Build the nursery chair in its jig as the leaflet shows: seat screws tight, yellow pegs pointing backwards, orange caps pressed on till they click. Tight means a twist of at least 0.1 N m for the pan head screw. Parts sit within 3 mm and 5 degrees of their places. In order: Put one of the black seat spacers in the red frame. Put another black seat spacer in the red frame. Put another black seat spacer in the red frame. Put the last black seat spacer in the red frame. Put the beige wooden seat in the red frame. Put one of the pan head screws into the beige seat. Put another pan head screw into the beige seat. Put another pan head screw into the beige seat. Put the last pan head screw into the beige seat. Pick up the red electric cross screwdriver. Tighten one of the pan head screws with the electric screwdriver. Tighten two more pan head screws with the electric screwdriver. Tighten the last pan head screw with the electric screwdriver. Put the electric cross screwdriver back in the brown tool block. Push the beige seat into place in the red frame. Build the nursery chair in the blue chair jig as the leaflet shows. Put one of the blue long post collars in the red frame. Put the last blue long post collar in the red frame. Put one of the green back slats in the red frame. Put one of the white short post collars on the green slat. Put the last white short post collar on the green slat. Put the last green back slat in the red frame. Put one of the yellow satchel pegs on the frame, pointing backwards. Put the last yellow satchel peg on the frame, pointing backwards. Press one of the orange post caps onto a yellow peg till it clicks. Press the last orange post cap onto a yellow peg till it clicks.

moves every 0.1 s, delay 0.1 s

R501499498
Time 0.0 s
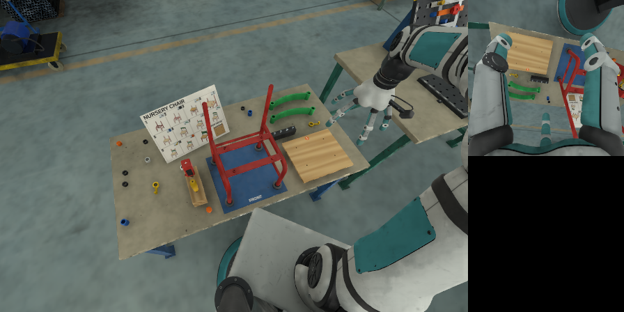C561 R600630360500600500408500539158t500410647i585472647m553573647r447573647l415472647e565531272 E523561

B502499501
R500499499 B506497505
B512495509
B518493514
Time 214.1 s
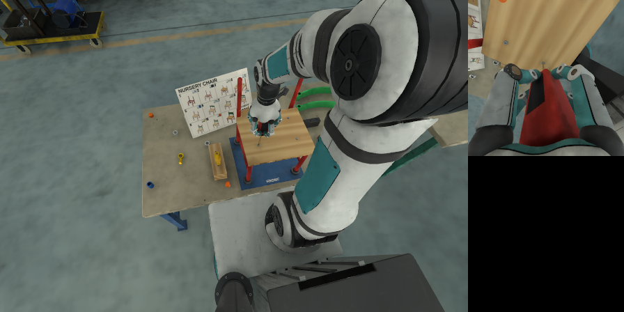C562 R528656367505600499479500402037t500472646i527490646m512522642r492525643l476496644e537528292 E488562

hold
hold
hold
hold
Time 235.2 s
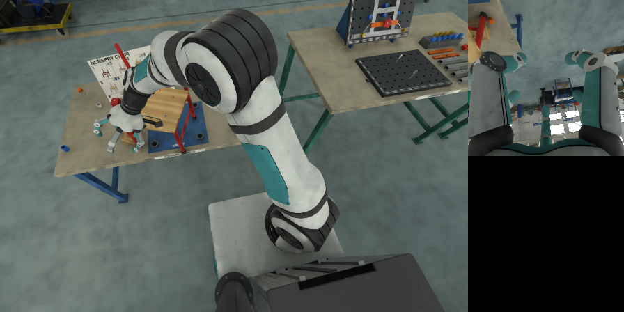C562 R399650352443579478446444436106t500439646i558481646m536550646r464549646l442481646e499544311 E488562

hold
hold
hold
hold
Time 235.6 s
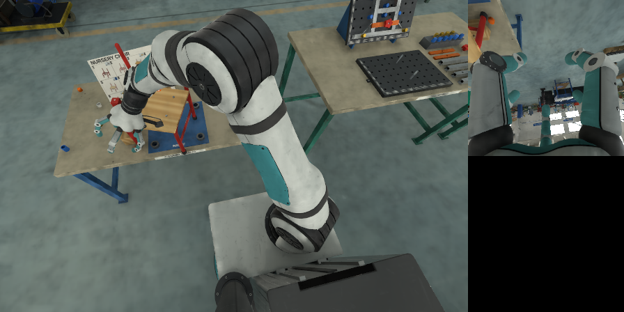C562 R400650351443579478446444437106t500439646i558481646m536550646r464549646l442481646e500544310 E488562

hold
R504499500496504500500t500499500i501500500r499501500
R507500501492508501500l499499500
R509500502489510501500t500498500i502499500m501501500r498502500l498499500
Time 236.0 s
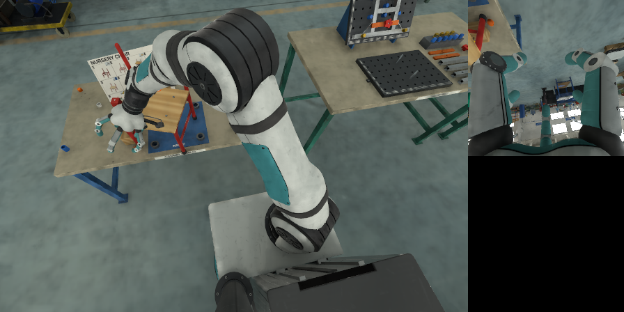C562 R400650352443579477444442441107t500439646i558481646m536550646r464549646l442481646e501544310 E488562

R510501503488512501500t500499500r499501500l499499500
R510501503487513501500t500498500i503499500m502502500r498502500l498499500
R510501502486513501500i501500500m501501500r499501500l499500500
R510501503486512501500t500497500i503499500m501502500r499503500l497499500
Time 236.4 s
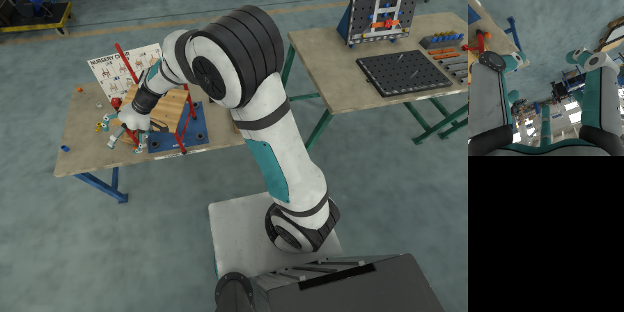C562 R404651353437573474436432464111t500437646i560480646m537551646r463551646l440480646e502544312 E488562

R510501503487512502500t500499500i501500500m500501500r500501500l499500500
R511501503487512502500t500497500i503499500m502503500r499503500l497499500
R511501502486512501500t500499500i501500500m501501500r499501500l499500500
R511501502486512501500t500497500i503499500m502503500r498502500l497499500
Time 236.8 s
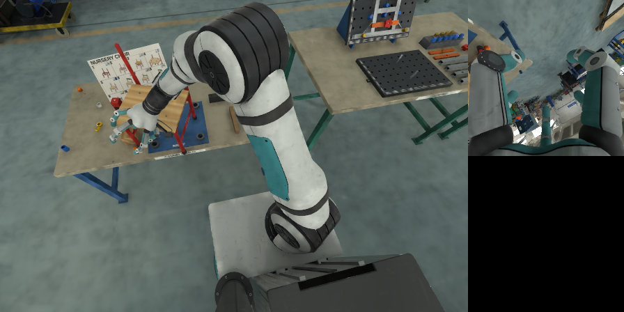C562 R407652354430566472433426491115t500434646i562480646m538553646r462553647l438480646e504544315 E488562

R510501503486513502500t500499500i501500500m500501500r499501500l499500500
R511502503486513502500t500497500i503499500m502502500r498502500l497499500
R511502503486512501500t500499500i501500500m500501500r499501500l499500500
R511503502486512501500t500497500i503499500m502502500r498502500l497499500
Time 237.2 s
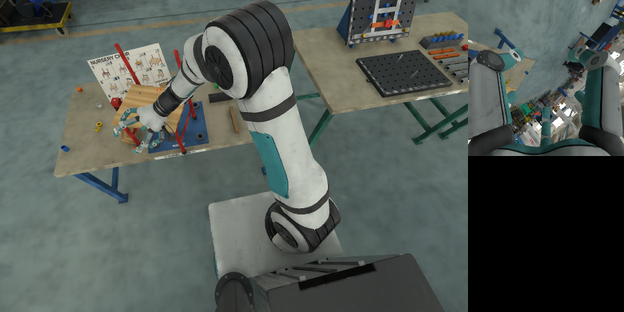C562 R411653356424559472436426520119t500432646i564479646m540554647r460554647l436479647e506544317 E488562

R512503503487512502500t500500501i501500500m501501500r500501500l499500500
R512503503487512502500t500497500i503499500m502503500r498503500l497499500
R512503503486512502500t500499500i501499500m501501500r500501500l499500500
R512504503486512502500t500497500i503499500m502503500r498503500l497499500
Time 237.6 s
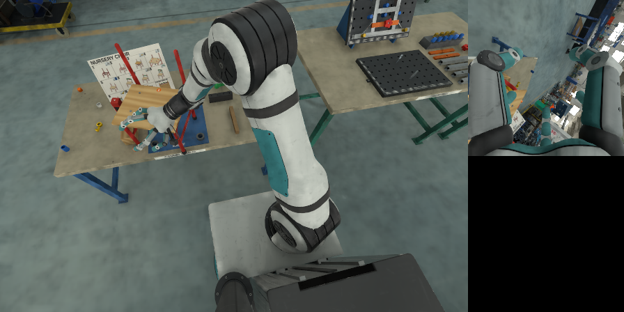C562 R416654358418552476443431546124t500430647i566479647m541556647r459556647l434479647e508545319 E488562

R512504504486512502500t500499500i501499500m500501500r499501500l499500500
R513504504486512502500t500497500i503499500m502502500r498503500l497499500
R513505504487512502500t500500499i501500500m500501500r499501500l499499500
R514505505487512502500t500497500i503499500m502502500r498502500l497499500
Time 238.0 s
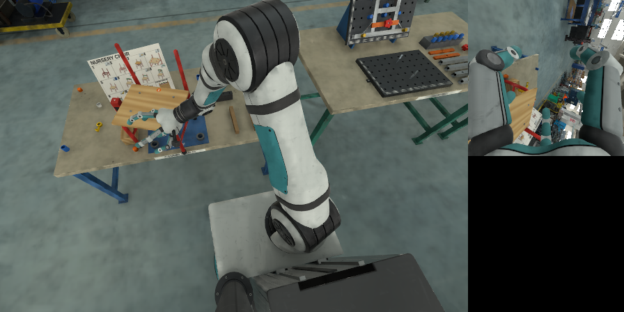C562 R420656360412544481456442569128t500428647i568478647m542558647r458558647l432478647e509546322 E488562

R514506505486512503500t500499500i501500500m501501500r499501500l499499500
R514507505486512503500t500497500i503499500m502503500r498502500l497499500
R515508505487513502500t500499500i501500500m501501500r500501500l499500500
R516507505487513502500t500497500i503499500m502503500r498503500l496499500
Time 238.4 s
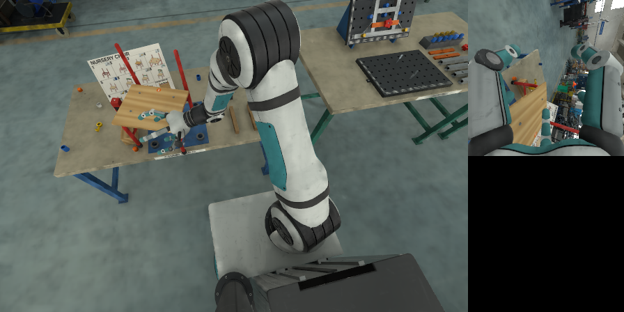C562 R426659363408538489472457586133t500425647i570477647m544560647r456560647l430477647e510547325 E488562

R517508506487512503500t500499500i501499500m501501500r499501500l499500500
R517510507487513503500t500497500i503499500m502503500r498503500l497499500
R517512508487513503500t500499500i501499500m501501500r499501500l499500500
R518513509488513503500t500497500i503499500m502502500r498502500l497499500
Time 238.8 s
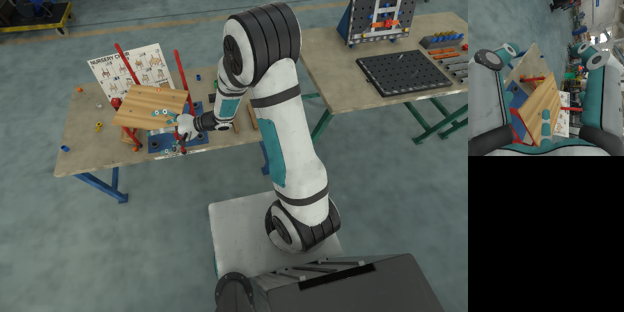C562 R432664366406534500491475596138t500423647i572476647m545562647r455562647l428476647e512549328 E488562

R518514509488513503500t500499500i502500500m500501500r499501500l498499500
R518516510488513502500t500497500i504499500m502502500r498503500l497499500
R518519511488513503500t500499500i501500500m501501500r499501500l499500500
R517522513488514503500t500497500i503499500m502503500r498503500l497499500
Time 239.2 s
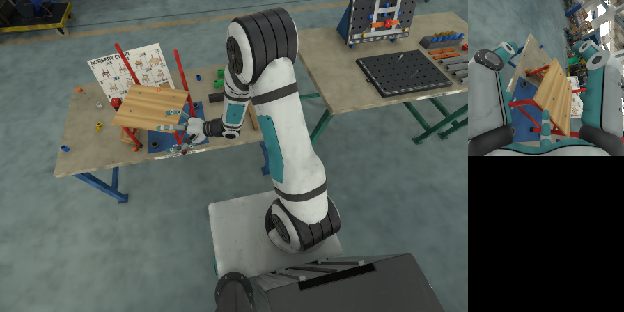C562 R440671371406531512511493599143t500420647i576476647m546564647r453564647l425476647e513554334 E488562

R514525514488514503500t500499500i501500500m501501500r500501500l498500500
R508526516489514505500t500498500i503499500m502503500r499502500l497499500
R502527519489514506500
R494525524490513508500t500499500m501501500
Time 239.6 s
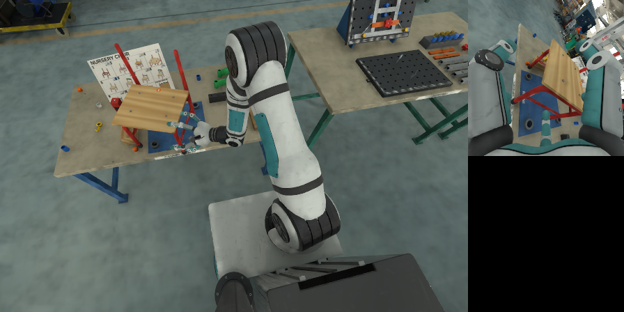C562 R444682378408528527531512594148t500418646i578475647m549567647r452566647l422475647e511563342 E488562

R488521525492513509500
R487515521495510508500
R490509515497507506500
R495503507499504503500
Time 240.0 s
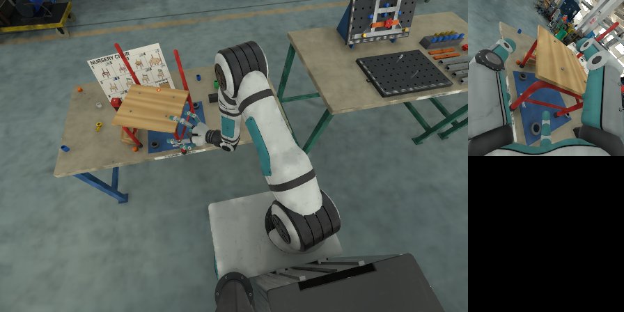C562 R439690389410521538543527586150t500417646i579475647m549567647r452567647l421475647e505576347 E488562

R499500502
hold
hold
R501499499
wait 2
R495498502
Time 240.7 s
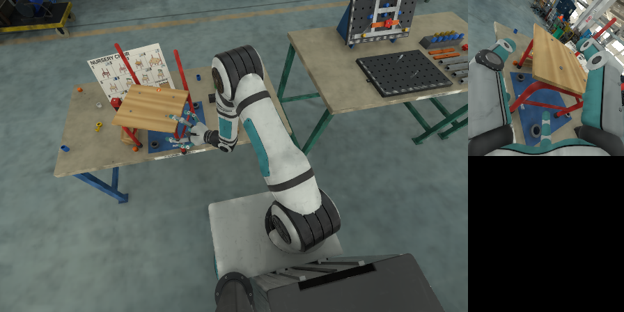C562 R438691390411520541545528585150t500417646i579475647m549567647r452567647l421475647e503578348 E488562

R488498505
R482499507
R480499508
R481498509
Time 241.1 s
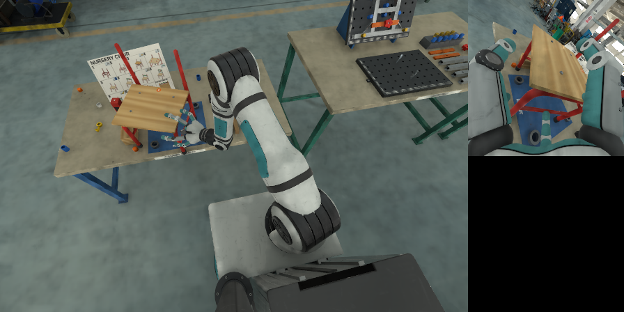C562 R432691393411520540545528585150t500417646i579475647m549567647r452567647l421475647e501579347 E488562

R481498508
R483499507
R486499506
R492498503
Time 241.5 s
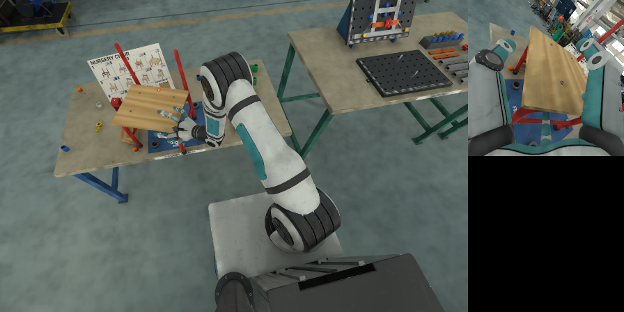C562 R424691397411520540545528585150t500417646i579475647m549567647r452567647l421475647e497581345 E488562

hold
hold
Rt500503500i499500500m499499500r500499500l501500500
Rt500506500i495501500m497496500r503496500l504501500
Rt500509500i492502500m495494500r505494500l508502500
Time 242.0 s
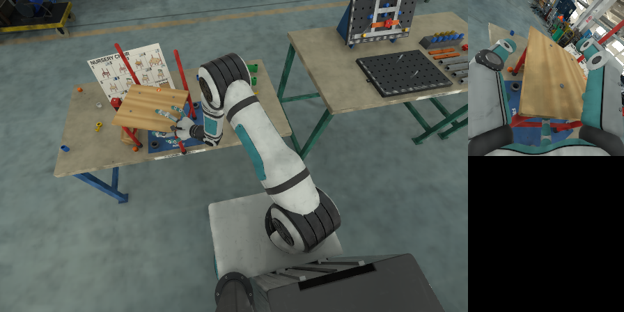C562 R422691397411520541545528585148t500419646i578475647m549566647r452566647l422475647e496581345 E488562

Rt500510500i490503500m494492500r506492500l510503500
Rt500508500i490503500m494492500r506491500l510503500
Rt500506500i490504500m493491500r506491500l510504500
Rt500504500i489504500m493491500r499501500l510504500
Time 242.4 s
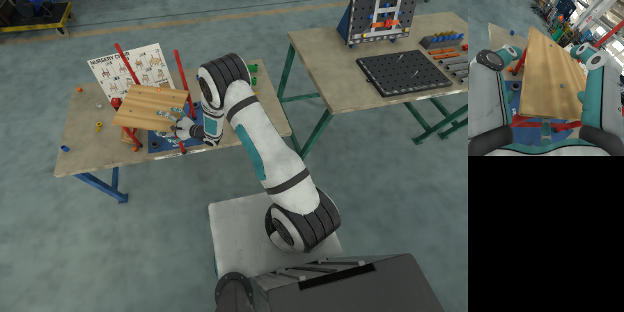C562 R422691397411520541545528585126t500430646i567478647m542557647r458558647l433478647e496581345 E488562

Rt500505500i489504500m493491500l510504500
Rt500506500i489503500m494491500l511503500
Rt500508500i496501500m498496500l509503500
Rt500508500i495501500m497496500l504501500
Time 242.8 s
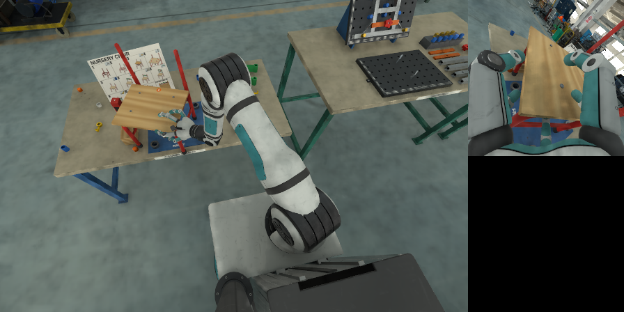C562 R422691397411520541545528585114t500436646i554482647m534547647r457560647l445482647e496581345 E488562

Rt500508500i497501500m497497500l503501500
Rt500507500
Rt500504500i488504498m493490498r508489500l512504498
Rt500501500i499501500m500499500r500499500l501500500
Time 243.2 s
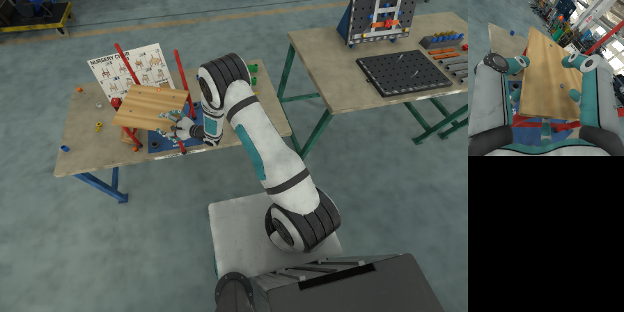C562 R422691397411520541545528585105t500446646i551483647m531544647r457559647l449484647e496581345 E488562

Rt500502500i498501500m499498500r501498500l502501500
Rt500510499i490503498m494491498r508489501l510503498
R501500499t500519496i476508493m485480493r517477499l524508493
R501501499t500520495i474508492m484478492r519474498l526508492
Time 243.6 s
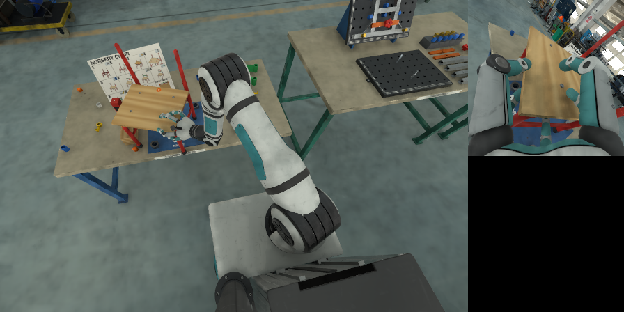C562 R422691397411520541545528585092t500452646i542486646m526536646r459556647l458486646e496581345 E488562

R501500499t500517494i478507491m486481491r521470495l523507491
Rt500511496i486505494m491487494r520471494l514505494
Rt500516495i482506492m486484491r527465487l518506492
R500497496t500517495m486487492l514505494
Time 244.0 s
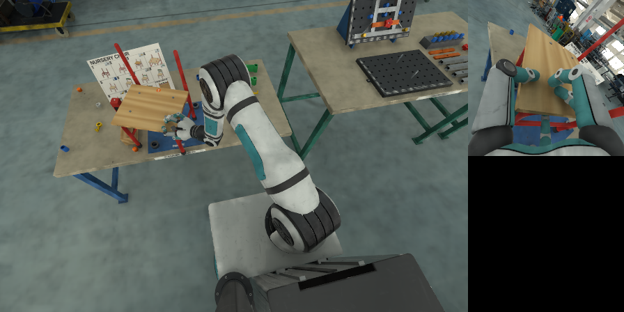C562 R423692397411520541545528585057t500470641i517495636m515514638r464546647l483495637e496583345 E488562

Ri490503497m488490494
Ri497502500m490495496r527466487l513502494
Rl513501493
R501497498m491496495
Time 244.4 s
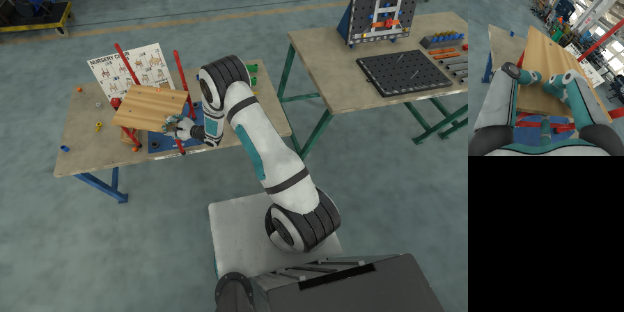C562 R423692397410519540544529585049t500474642i506496633m511507637r464546647l484498638e496583345 E488562

R501495499500500498500
R500493501499500497500
R500491503499500497500
R501488505499501497500
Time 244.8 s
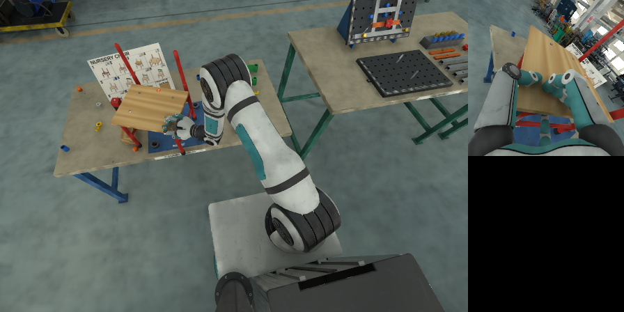C562 R422692398410520539544530585046t500476641i506495633m510506636r464545647l484497639e497582345 E488562

R502487507498501497500
R502484507498500498500
R502485507499500498500
R501486506499500497500
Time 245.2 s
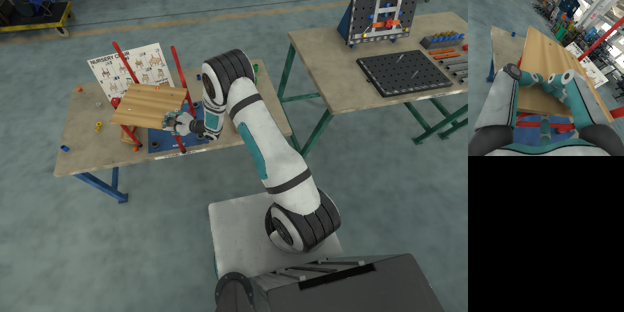C562 R422688401410523537543532584044t500478641i505494633m510505636r464545647l484498639e499579344 E488562

R501486506498500497500
R501487506
R502489505499501498500
R502490503
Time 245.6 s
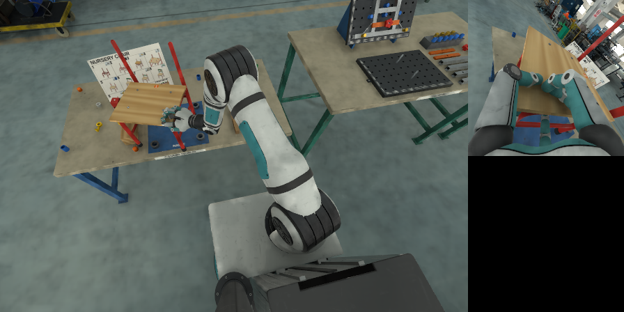C562 R422685403410525536543534584044t500478641i505494633m510505636r465545647l484498639e500577344 E488562

R502491502
hold
hold
R504493502500500498500
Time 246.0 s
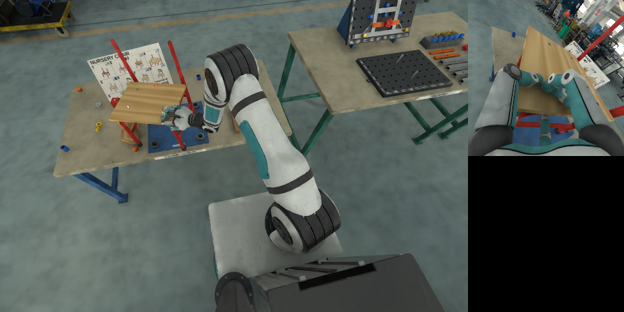C562 R422685404410526536543535583044t500478641i505494633m510505636r465545647l484498639e501576344 E488562

R505492504500499498500
R507491505500499499500
R507492506500499499500
R507491507500498498500r526468487
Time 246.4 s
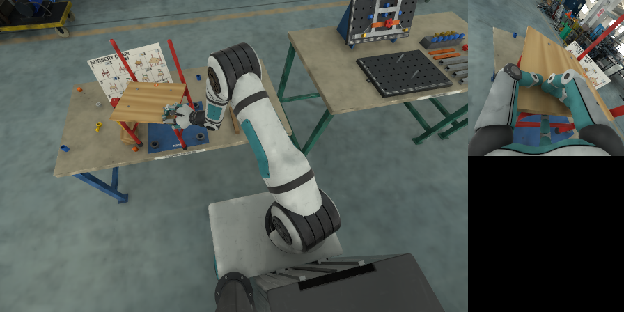C562 R423684406409526533541535584044t500479640i505494633m510505636r465545647l484498639e502576344 E488562

R508491508499498498500
R508491509499498498500
R508491509500498499500
R508491509500498499500
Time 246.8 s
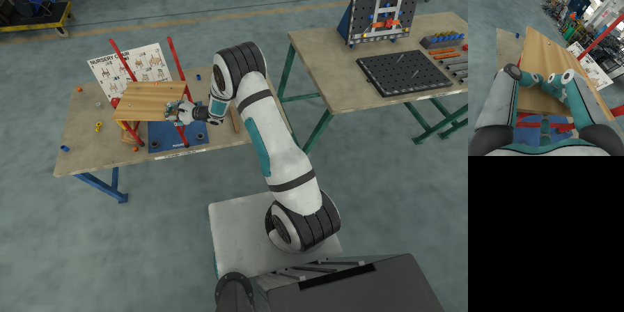C562 R425683409408527529538537585043t500479640i505494633m510505636r465544647l484498639e505576346 E488562

R507491509499498498500
R507491509499498498500
R508492509500498498500
R507492508500498498500
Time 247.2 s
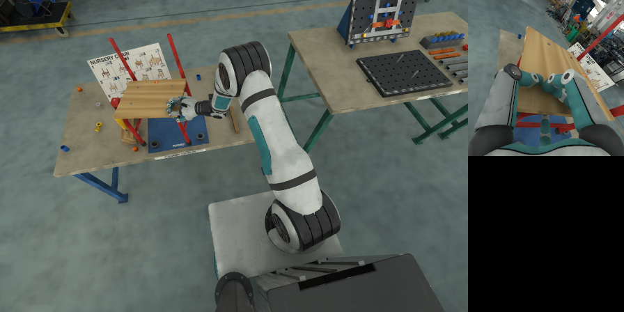C562 R427681413407528524534538586043t500479640i505494633m510505635r465544647l484498639e508577348 E488562

R506492507
R506493506500499499500
R505494504500499499500t500507496
R504494503500500498500
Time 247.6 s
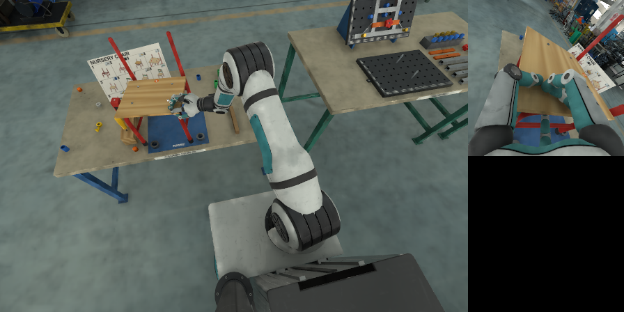C562 R429680416406528521531539587043t500479640i505494633m510505635r465544646l484498639e510578349 E488562

hold
hold
hold
R505495501501500499500
R507495504500499499500
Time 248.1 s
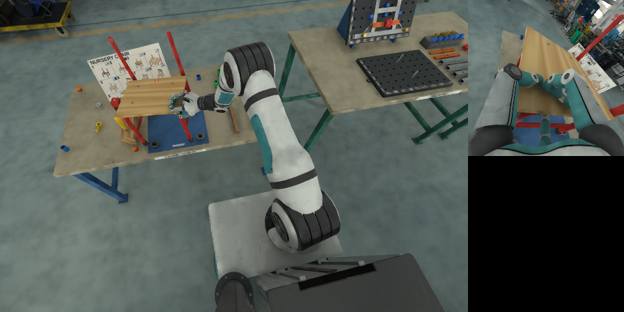C562 R429680416406529520531539587043t500479640i505494633m510505635r465544646l484498639e510578350 E488562

R508495506500498498500
R508495507501497498500
R509495508501497499500
R509495509501497499500
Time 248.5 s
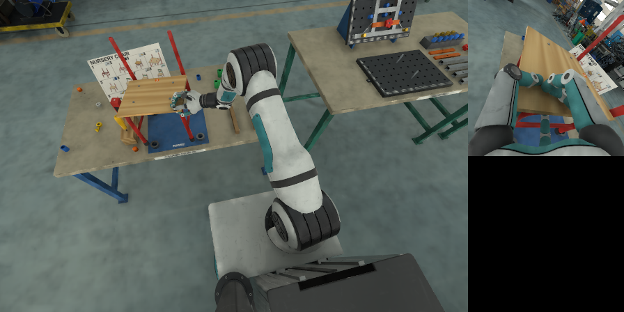C562 R431680419406528517527540588043t500479640i505494633m510505635r465544646l484498639e512580351 E488562

R509495510500497498500
R510495510500496498500
R510496509501496499500
R509496509501497499500
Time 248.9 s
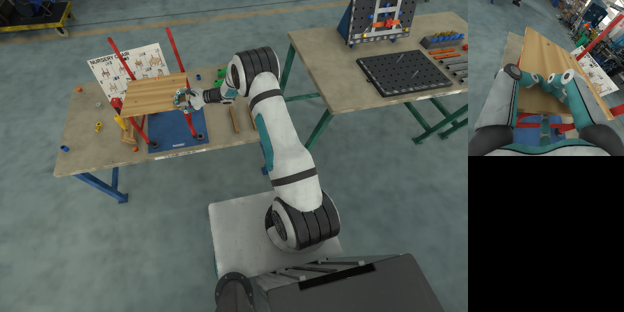C562 R434680423405528510522540589042t500479640i505494633m510505635r466544646l484498639e515583354 E488562

R508495509500497498500
R508494509501497498500m493499497
R507494508501498499500l514501491
R507494507501499499500
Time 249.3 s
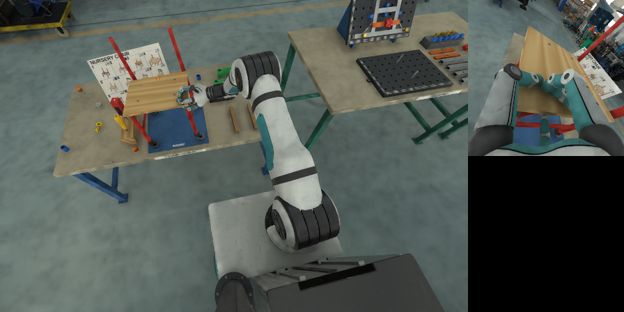C562 R436680426404528505516540590042t500479640i505494633m509505635r464542646l484497639e517588356 E488562

hold
hold
hold
hold
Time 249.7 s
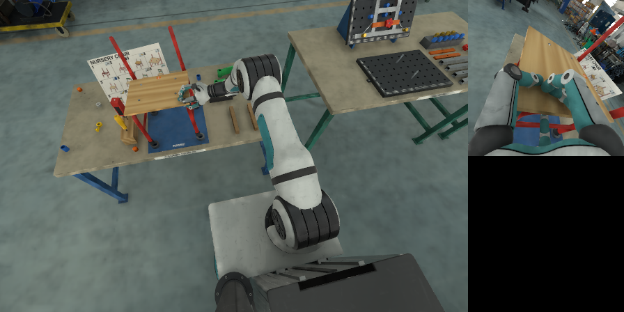C562 R437680428404528503515541590041t500479640i505494633m509505635r465541646l484498639e518590357 E488562

R504494501501500498500
R505495502502499498500
R505495503502499498500
R505495503502499498500
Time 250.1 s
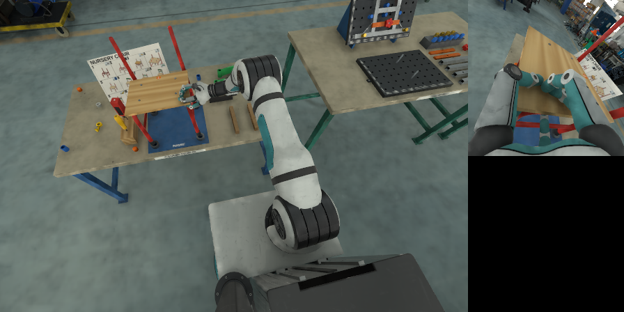C562 R438680429404528501513540591041t500479640i505494633m509505635r465541646l483498639e518590357 E488562

R505494503
R505494503502499498500
hold
hold
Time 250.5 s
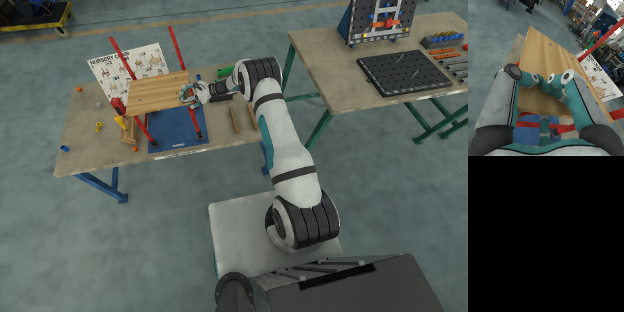C562 R438681430404528499511540591041t500479640i505494633m509505635r464541646l483497639e519592358 E488562

R503494500
hold
hold
hold
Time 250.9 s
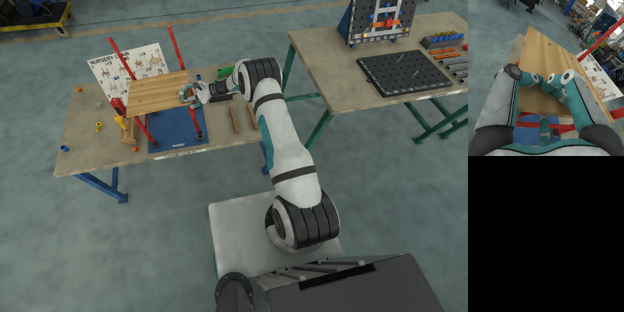C562 R439681429404528499511540591041t500479640i505494633m509505635r465541646l483498639e519593358 E488562

hold
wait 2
R503494499502502499500
R503495498
R503495497
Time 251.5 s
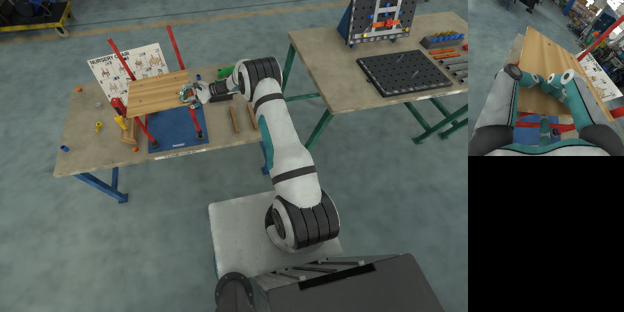C562 R439681429404528500511539591041t500480639i505494633m509505635r465542646l483498639e519592358 E488562

R503496497
R503496497501501499500
hold
hold
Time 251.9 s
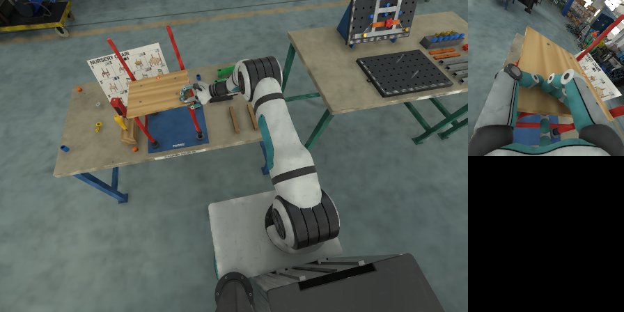C562 R439681429404527501512539591041t500480639i505494633m509505635r465542646l484498639e518592358 E488562

hold
R504496498
hold
R505497497502501499500
R505498497
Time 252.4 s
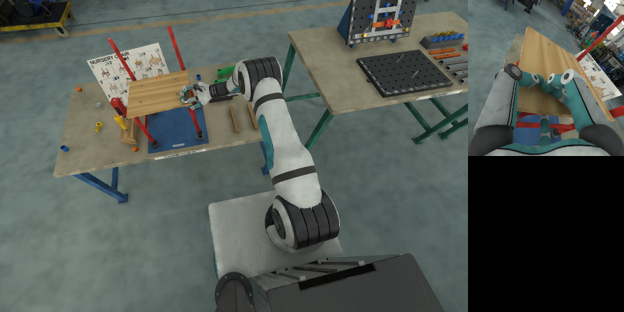C562 R439681429404527501512539591041t500480639i505494633m509505635r465542646l483498639e519592358 E488562

R506499497502501499500
R506499497
R506499497502500499500
R506498498
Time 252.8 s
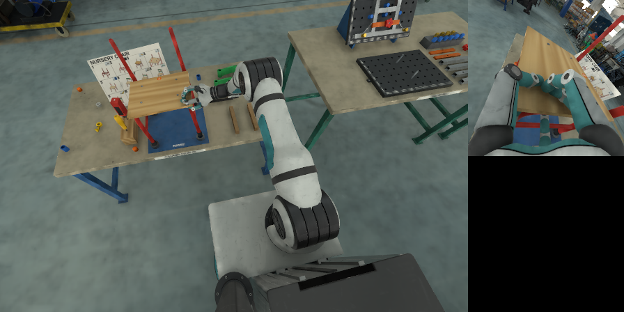C562 R440683428403526501511538592040t500480639i505494633m509505635r465542646l483498639e519593358 E488562

R506498498501501499500
R505497498
R504497498502501499500
hold
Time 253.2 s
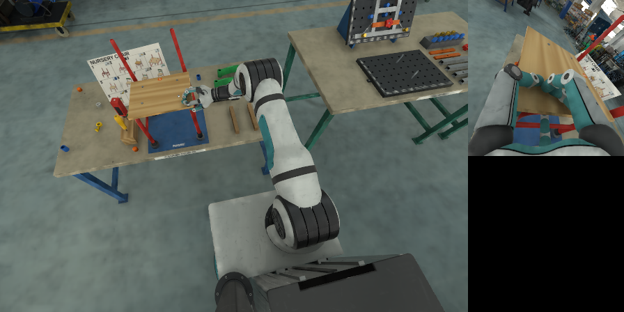C562 R441684427403525501511538592040t500480639i505494633m509505635r466542646l483498639e519594358 E488562

hold
hold
R504496499
R505498498
R506499497502501499500
